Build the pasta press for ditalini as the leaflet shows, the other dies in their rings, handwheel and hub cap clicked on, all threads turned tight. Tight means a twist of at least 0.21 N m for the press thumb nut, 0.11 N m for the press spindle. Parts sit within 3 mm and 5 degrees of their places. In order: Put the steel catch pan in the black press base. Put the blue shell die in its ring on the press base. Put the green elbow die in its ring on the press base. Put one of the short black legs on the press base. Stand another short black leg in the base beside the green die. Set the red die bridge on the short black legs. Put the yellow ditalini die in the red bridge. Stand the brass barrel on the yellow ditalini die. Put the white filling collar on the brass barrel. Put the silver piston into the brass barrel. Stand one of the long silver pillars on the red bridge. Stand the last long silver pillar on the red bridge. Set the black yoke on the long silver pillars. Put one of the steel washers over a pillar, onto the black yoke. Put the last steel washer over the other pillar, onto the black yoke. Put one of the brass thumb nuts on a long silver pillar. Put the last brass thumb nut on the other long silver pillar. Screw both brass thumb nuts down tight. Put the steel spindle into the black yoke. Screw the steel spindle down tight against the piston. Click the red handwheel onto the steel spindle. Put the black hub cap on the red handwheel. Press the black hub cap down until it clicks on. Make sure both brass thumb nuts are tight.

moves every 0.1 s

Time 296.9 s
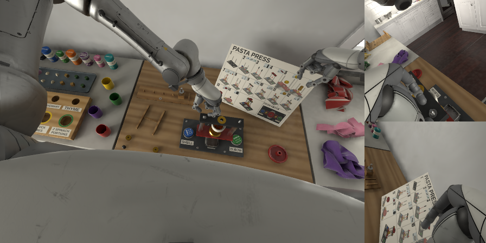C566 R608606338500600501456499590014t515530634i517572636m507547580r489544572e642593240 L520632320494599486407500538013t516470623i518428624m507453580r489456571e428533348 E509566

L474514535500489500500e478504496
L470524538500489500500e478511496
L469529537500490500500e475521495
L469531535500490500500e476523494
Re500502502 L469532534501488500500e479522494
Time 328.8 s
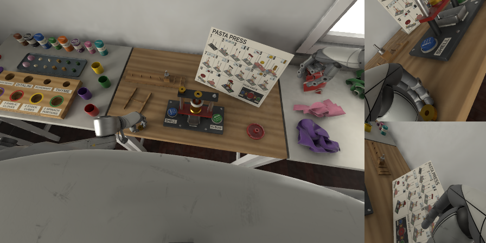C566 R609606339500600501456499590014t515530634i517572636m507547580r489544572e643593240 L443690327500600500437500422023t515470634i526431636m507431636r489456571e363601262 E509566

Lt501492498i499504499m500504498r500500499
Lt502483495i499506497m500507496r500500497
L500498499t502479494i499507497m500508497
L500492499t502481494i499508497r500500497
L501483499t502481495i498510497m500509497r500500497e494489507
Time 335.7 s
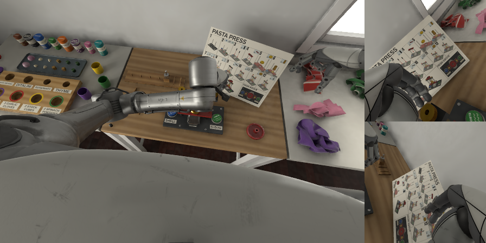C566 R608606339500600501456499590095t509493634i523609636m505600636r489544572e642593240 L533631342499600501437500422039t514477634i526422636m507422635r489457571e436615317 E509566

Rm502522501
hold
Rt500502501m500499500
R496499499500498500500t501506501i500498500m500494500 L498493499500499499500
R493500499500495500500t501509501i500495500m500490500 L496485499i500501500m500501500
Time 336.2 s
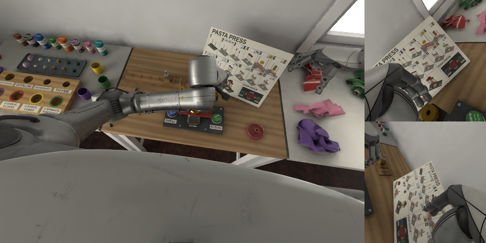C566 R607606339500600501454499589098t509493634i525607636m507608635r489544572e642592240 L533630342500600501438501422039t514477634i526422636m507422635r489457571e436615317 E509566

R487502499500491500500t502510500i500492499m500489500 L485482501500495500500t500499500i500502500
R480503500500486500500t501507500m500489500 L470484504500489500500t500494499i499504499m500503499r500500499
R475504500500483500500i500498498m500490500 L460489505500485500500t500499501i499500500m501500500r500499500e480502496
R473504500500481500500t500502498i500497499m500490500 L455493505500484500500i500499500m500499500r500500501e476502493
R473505500500481500500t501506500i500493500m500489500 L453497506499484500500r500500501
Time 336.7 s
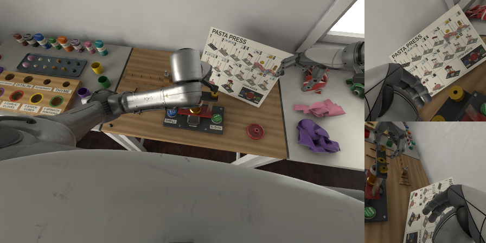C566 R596609339500600501430499572075t511503634i525599635m507591635r489544572e642593245 L516624344501600501456501410037t514476634i525423635m507422635r489456572e429616315 E509566

R473505500500481500500t501509500i500490500m500489500 L453499507499483500500t500501500
R473505500500481500500t502510500i500489500m500489500 L458500506500484501500
R474505500500481500500t502511500i500489500m500495500 L466499503500487501500
R474505500500481500500t502511500i500489500m500496500 L478499501500492501500
R474505500500481501500t502510500i500495500m500498500 L490500500500496501500
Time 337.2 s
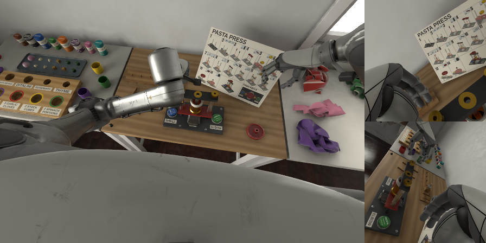C566 R583612340500600501410500543045t513519634i525582635m507579635r489544572e639593256 L499623347500600500477500403038t514476634i526423635m507422635r489457572e419618309 E509566

R473504501500481501500t500503500i500495500
R474505500500481500500t500503500e487506526
R473505500500481500500t500503500m500497500r500500499
R473505500500481500500t500499500m500499500r500499500
R473504500500481500500t499500500
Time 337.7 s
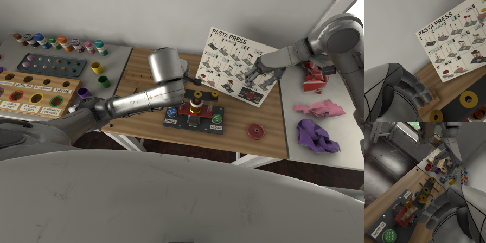C566 R569615340500600500400500508038t514523634i525578635m507576635r489543571e633595268 L499624347500600500478500402038t514476634i526423635m507422635r489457572e419618309 E509566

R473504500500481500500t500501500m500501500
R474505500500481500500t500502500m500501500
R474505500500481500500t500501500
R473505500500482500500
R474505500500482500500
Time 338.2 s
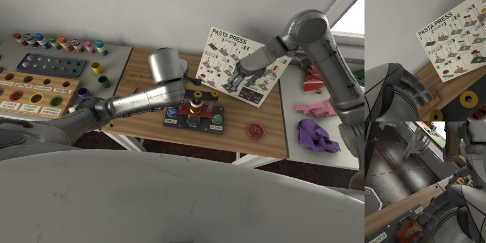C566 R555619341500600500404500473038t514524634i525578635m507578635r489543572e625596281 L499624347500600500478500402038t514476634i526423635m507422635r489457572e419618309 E509566

R473505500500481500500
R473504500500481500500
R474505500500481500500e484488527 L499499499
R474505500500481500500e484487526
R475504500501482500500e482488526
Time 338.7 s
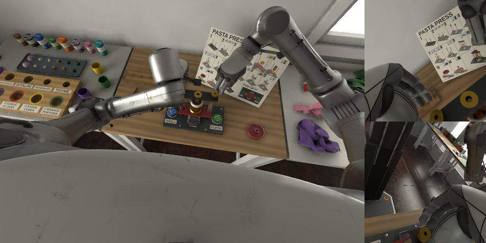C566 R542622341500600500419500441038t514524634i525578635m507578635r489543572e616593295 L499624347500600500478500402038t514476634i526423635m507422635r489457572e419618309 E509566

R476504499500482500500e483487525
R481503499500486500500e486488520
R487502500500491500500
R493500499501495500500
hold
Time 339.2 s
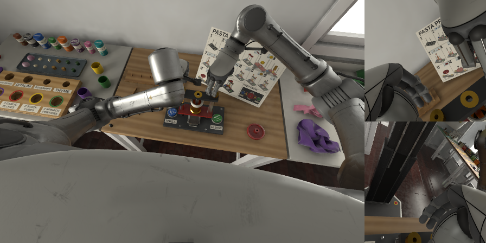C566 R534623341500600500432500426038t514524634i525578635m507578635r489543572e609588303 L499624346500600500478500402038t514476634i526423635m507422635r489457572e419618309 E509566

R500499499
hold
hold
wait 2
R501500498
L501499498
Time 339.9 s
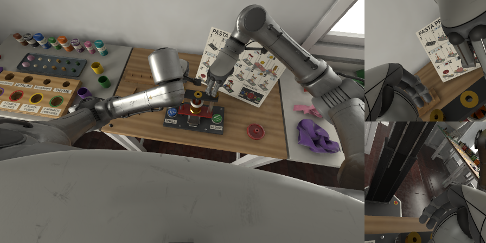C566 R534624341500600500432500427038t514524634i525578635m507578635r489543572e609588303 L499624346500600500478500402038t514476634i526423635m507422635r489457572e419618309 E509566

hold
R500499499 L500499499
hold
hold
Le509510490
Le519520479
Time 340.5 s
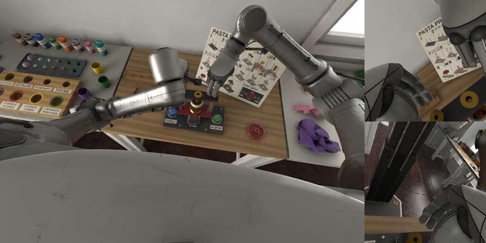C566 R535624341500600500432500427038t514524634i525578635m507578635r489543572e609588303 L499623346500600500478500403038t514476634i526423635m507422635r489457572e421620307 E509566

Le525523475
Le523519478
hold
hold
hold
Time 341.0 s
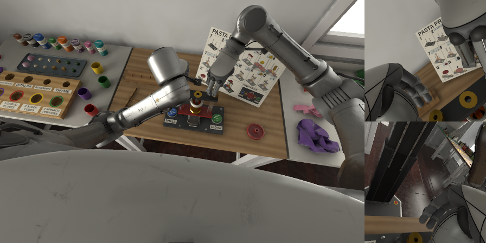C566 R535624341500600500432500427038t514524634i525578635m507578635r489543572e609588303 L499623347500600500478500403038t514476634i526423635m507422635r489457572e429627299 E509566

R499505499 L499506499
R499511499t500501500i500498500m500498500 L500512499t500498500i500502500m500501500
R499515499t500503500r500501500 L500515499t500496500
R499515499t501514497i500493499m500493498r500501498 L500515499t501486498i499506499m500506499r500500498
R499511499t500502500i500498500m500498500r500501500 L500511499t500498500i500502500m500502500r500500499
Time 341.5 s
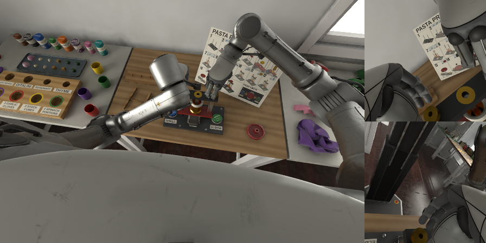C566 R535630342500600500432500427031t515528634i525575635m507575635r489544571e608591302 L499630347500600500478500402030t515471634i525425635m507424635r489457571e426629296 E509566

R499506499t500502500i500496500m500496500 L500506499t500498500i500504500m500504500
R499503499t499495501i500497500m500497501r500500501 L500503499t499503501i500503501m500504501r500500501
R500501499500504500500i500496500m500496500 L499501499500504500500i500504500
R500499498500523500500t500507499i500497499m500497499r500499499 L499499499500523500500t500499500i500501500m500502500
R500499498500544500500t503527492i499489497m499489495r500500497 L499499499500544500500t502482495i499508497m500506497r500500498
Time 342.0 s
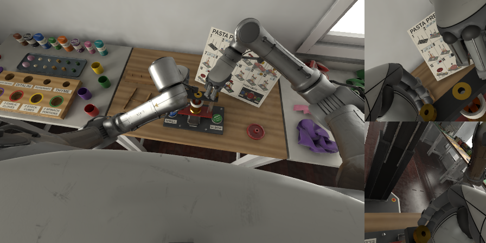C566 R534632341500600500423500436026t515529634i525570635m507571635r489544571e610593299 L499632347499600500465499406025t515471635i526429636m507429636r489457571e422628295 E509566

R500499498500554500500t505543481i497480492m499480490r500500497 L499499498500554499500t503468488i498515495m499513494r500500497
R500499498501556500500t505542479i497478492m499479490r500500497e519525457 L499498498500556499500t503468487i498516495m499514494r500500497
R500499498501556501500t505540481r500500497 L499498499500556499500t503471488r500500497
R499499498501557501500t504537483i497480493m500481492r500500497e498534460 L499497499499556499500t503472489m500514494r500500497
R499499499501557500500t503533486i497483494m500483493r500500497 L499497500499556499500t502473490r500500497e487455538
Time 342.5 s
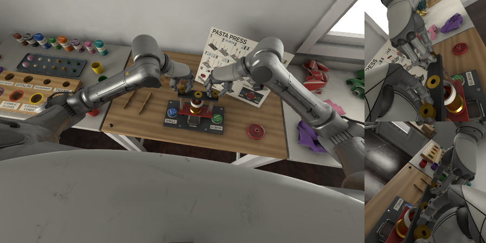C566 R535632341501600499405501532018t516534633i526568635m506569634r489544566e618607277 L499632347498600501402498481019t516466633i526431635m505431634r489456567e399608310 E509566

R499499499501556500500t502527489i497486495m500487495r500501497e471541471 L499498500499556499500t501477492i498513496m501512496r500500497
R499499499501556500500t501520493i497490497m499490496r500501497 L499498499499556499500t501480493i498511496m501510496r500499497e517467538
R499499499501557500500t500513496i498494498m499493498r500500498 L500498499499557499500t500486496i499507498m501506498r500500498
R499499499501557499500t500505499i500498499m500498499r500499501 L500498499499557500500t500495499i499502500m499503499r500500501
R499499499501549499500t500501500i501500500m501500500r500499502 L500497499499548501500t500499500i500499500m499500500
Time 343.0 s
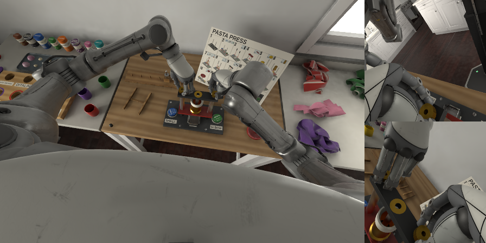C566 R534632341499600499479501598020t516532634i526569635m506569635r489544563e596627267 L499632347500600501434500575020t516467634i526431635m506430635r489456563e409591329 E509566

R500499499501511499500t500501500m501501500 L499498499499510501500t500500499r500500502
R500499499501469499500t500501499i500501500 L499498498500468500500t500500499i500499499m500500499
R500499498500448499500t500501499i500501500m500501500 L500498498500448500500i500499500m500500499e465520471
R500499498500443500500t500499499i500503500m500503500 L500499498500443500500t500502500i500497500m500499499
R501498500500444501500i500502500 L500500499500443499500m500498500e476528464
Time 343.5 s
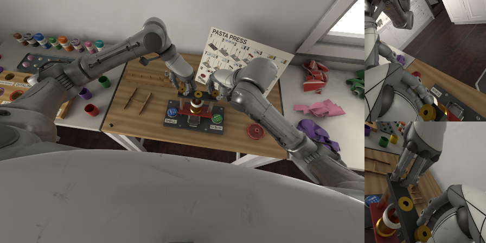C566 R534632341502600500439501580025t515530633i527571635m507572635r489544565e609619270 L499632347499600500408499539025t515469633i526429635m505428634r489456565e401596323 E509566

R502498500500444501500i500501500m500502499e537456525 L500499499501443499500i500499500
R501498500499444501500t500499500m500501500r500500501 L501499499501443499500e501541462
R501498500499444502500t500498500i499501500m500499500r500500504e510461538 L501498498502443499500
R501498500499444502500t500499501m500499501r500500505 L501498498502443499500t500501500m500501500r500500501
R500497500499444501500t500499501i499500500r500500505e485472544 L501498499502443499500t500501501m501500501r500500506
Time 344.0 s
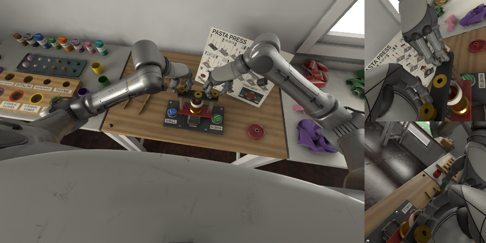C566 R535632341501600501401501489028t515528633i526572635m507573635r489543568e619598286 L499632347500600499419499441027t515470633i526427635m505427635r489456566e404616304 E509566

R499497500499443500500t500502501i499497500m500497500 L501499499501443500500t500498501i500504501m501504501
R499498500499451500500t501504501m499500500r500500502 L501498499501451500500i500504500
R500498500499490500500t501504500i500497500m500501500 L501498498501489500500t500496499i499502499m501502499r500500501
R500499499499531500500t501511497i499496499m500495498r500500499 L500498498501530501500t502480494i498508497m500508496r500500498
R499499497500551500500t502523491i498489496m500487495r500500497 L498498498501551500500t503469488i498513495m500514493r500500497
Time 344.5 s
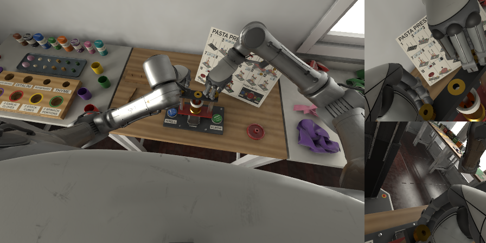C566 R535632341501600500412500453023t516532634i526571635m507572635r489543571e615593295 L500632346499600499447499415022t515468634i525431635m507430635r489456571e414624298 E509566

R499499497501556500500t503533486i498484495m499482493e519524458 L498497499501556499500t504466486i498516495m499515493r500500497
R499499498501556500500t503531487i498485495m499484494r500500497 L499497500500556499500t503468486m499516493r500500497
R499499499501556501500t503533486i498484495m499482493r500500497e499534461 L499497501500556499500t503469487r500500497e474452535
R499499499501556501500t503532486i497485495m499483493r500500497 L499497501499556498500t502472488i498514495m500515494r500500497
R499498499501557500500t503529488i498487496m499485494r500500497e472543472 L499497501499556498500t502475490i498512496m500513495r500500497e504460538
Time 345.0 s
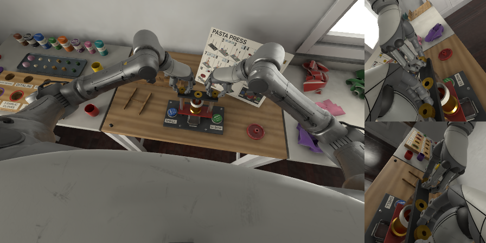C566 R535632341500600499414501550019t516534634i526568635m507570635r489544566e618609275 L499632347499600501400498502019t516466633i526432635m506430635r489456566e397601316 E509566

R499499499501557500500t502524491i498489497m499487495r500501497 L500497501499556499500t501478492i498511497m500512496r500499497
R499499500501556500500t501517495i499493498m500491497r500500498 L500497500499555499500t501484495i499508498m500509497r500500498
R499499500501556499500t500506498i499498499m500497499r500500501 L500497500499555500500t500494499i500503499m500503499r500500501
R499499500501549499500t500501500i500501500m500501500 L501497500500549500500t500499500i501500500m500500499
R500499499501511499500t500501500 L501497499500511500500t500500499i500499500m500499500r500500502
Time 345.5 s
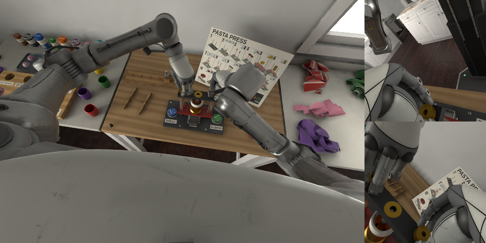C566 R534632341499600500495500600022t515531634i526569635m507570635r489544565e593628268 L499632347500600500447500585022t516468634i526431635m507429635r489456564e411587332 E509566

R500499499500469499500t500501499i500501500m500501500r500500501 L500498498500468500500i500499500
R501499498500449499500t500501499i500502500m500502500 L500499497500448500500t500500499i499499500m500499500e465520472
R501498498500444500500t500500499i500503500m500503500 L500499498500444500500t500501500i500498500m500499500
R501498500500444501500i500502500m500502500 L500499500500443500500t500501500m500499499e474527465
R501498501500444501500e536454525 L501499500501443499500
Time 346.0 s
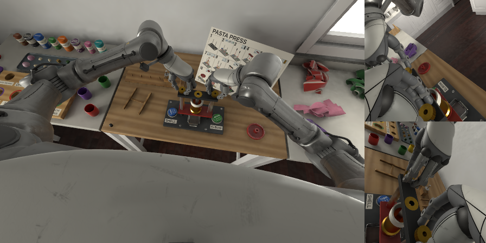C566 R534632341501600500425501566026t515530633i526572635m507573635r489544566e615612273 L499632347498600499402499520026t515469633i526428635m507427635r489456565e397596320 E509566

R501499500500444501500t500499500i500499500r500500501 L501499498501444499500e499541463
R501498499499444501500m500499500e509460538 L501499497502444499500m500501500
R501497500499443501500 L501499498502443499500
R500497500499443501500t500499501i500502500m500499500r500500505 L501499499502443499500t500502501i499501500m500500501r500501506
R499498500499443501500t500502501e473478544 L501499499501443500500t500499501i499504500m500503501
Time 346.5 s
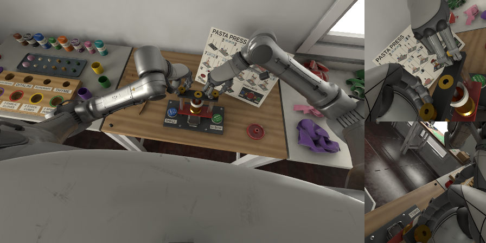C566 R535632341501600501405501469026t515529633i526572635m507573635r489544568e619593292 L499632347500600499433499426026t515470633i526428635m507427635r489456566e406618303 E509566

R499498500499447501500 L501498499501447500500t500498501m500504500r500500505
R499498500499467500500t500501500r500500501 L501498498501466501500t500501500i500499500m500501500
R499498499499487500500t501514496i499493499m500492498r500500499 L500498497501487501500t501482495i499507498m500507497r500500499
Rt503532487i498483495m499483493r500500497 Lt504466486i498515494m499514493r500500497
Rt505540480i497479493m499479490 Lt505461482i497520493m499518491
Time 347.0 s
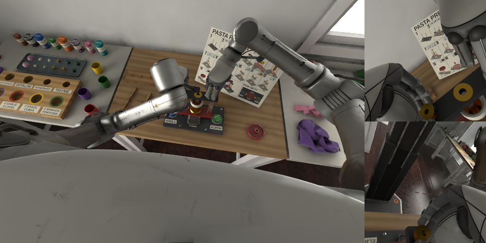C566 R534632342499600500432500427020t516534633i526570634m507570635r489544570e610588302 L499632346500600500477500403020t516467633i525431635m507430635r489457570e422627298 E509566

Rt503533485i498485495m499483492r500500497 Lt504465484i497519493m499517492r500500497
Rt504535484i497484495m499482492r500500497 Lt504466485m499518493r500500497
R499498498500512499500t504537482i497483494m499481491r500500497 L499498500501512500500t503468486i498518494m499516493r500500497
R499498498500534499500t503533485i497485495m500483493r500500497 L499498500500534500500t502472489i499516495m500515494r500500497
R499499497500550500500t502528489i498487496m500486495r500501497 L498499500500550500500t502475491i499512497m500511496r500499497
